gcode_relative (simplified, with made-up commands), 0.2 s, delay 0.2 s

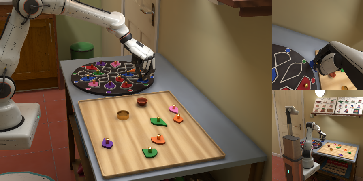R 684 226 87, 0 0 -100, 95 -32 0, 4, tips 22 54 176, 33 79 178, 9 78 178, -14 61 80, -31 59 73. Base. Camera 508 -1400 789, 8 90 -43, 100 -8 2

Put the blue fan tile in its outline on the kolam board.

G91 G1 X6.0 Y44.0 Z-3.1 A0.1 B0.2 C-8.3 S0.0
